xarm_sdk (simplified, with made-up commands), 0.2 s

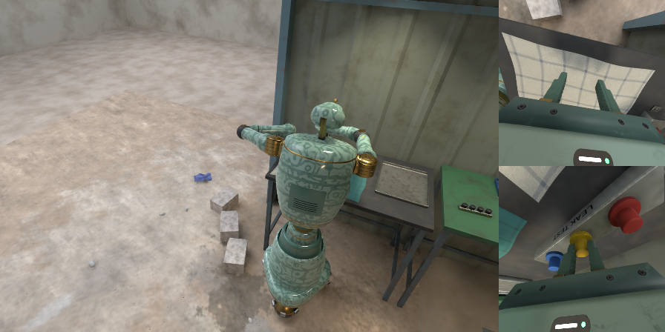R 612 -5 62, 33 -23 -92, 56 83 0, 23. L 394 232 58, 0 0 -100, 99 -13 0, 54. Base. Camera -1245 -91 1206, 75 27 -60, 35 -94 2
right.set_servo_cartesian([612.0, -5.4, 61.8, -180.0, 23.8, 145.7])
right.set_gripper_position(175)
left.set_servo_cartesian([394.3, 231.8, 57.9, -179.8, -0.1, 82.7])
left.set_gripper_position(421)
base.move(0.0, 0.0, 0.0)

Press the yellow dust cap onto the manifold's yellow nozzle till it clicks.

right.set_servo_cartesian([611.4, -5.6, 63.2, -179.9, 23.3, 145.7])
right.set_gripper_position(337)
left.set_servo_cartesian([394.0, 231.8, 57.9, -179.8, -0.1, 82.7])
base.move(0.0, -0.1, 0.0)
